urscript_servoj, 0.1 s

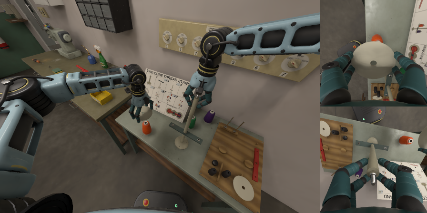R joints 141 24 -134 97 -44 71 158, 465 -115 359, 0 3 -100, 34 94 2, 20, tips 18 -19 131, 19 17 131, -19 11 128, -19 -11 128. L joints 96 36 -98 96 -86 85 29, 487 128 236, 0 0 -100, 86 -50 0, 86, tips 19 51 132, 19 -51 132, -19 -52 132, -19 51 132. Torso joints 703. Base. Camera 133 7 675, 68 5 -74, 8 -100 0
servoj([2.4623, 0.4128, -2.3359, 1.7013, -0.7632, 1.2432, 2.7532]) # right
rq_move(209) # right
set_thumb([0.018, -0.019, 0.131]) # right
set_index([0.019, 0.017, 0.131]) # right
set_middle([-0.019, 0.011, 0.128]) # right
set_ring([-0.019, -0.011, 0.128]) # right
servoj([1.6730, 0.6315, -1.7140, 1.6825, -1.4988, 1.4776, 0.5137]) # left
rq_move(60) # left
set_thumb([0.019, 0.051, 0.132]) # left
set_index([0.019, -0.051, 0.132]) # left
set_middle([-0.019, -0.052, 0.132]) # left
set_ring([-0.019, 0.051, 0.132]) # left
set_torso([0.703])
set_base([0.000, 0.000, 0.0000])

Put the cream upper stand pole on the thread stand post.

servoj([2.3890, 0.4375, -2.2301, 1.6889, -0.8493, 1.2953, 2.2990]) # right
rq_move(189) # right
set_thumb([0.018, -0.023, 0.131]) # right
set_index([0.019, 0.021, 0.131]) # right
set_middle([-0.019, 0.021, 0.131]) # right
set_ring([-0.019, -0.021, 0.131]) # right
servoj([1.6734, 0.6317, -1.7138, 1.6835, -1.4985, 1.4779, 0.5142]) # left
rq_move(94) # left
set_thumb([0.018, 0.036, 0.133]) # left
set_index([0.021, -0.030, 0.132]) # left
set_middle([-0.017, -0.027, 0.132]) # left
set_ring([-0.017, 0.029, 0.132]) # left
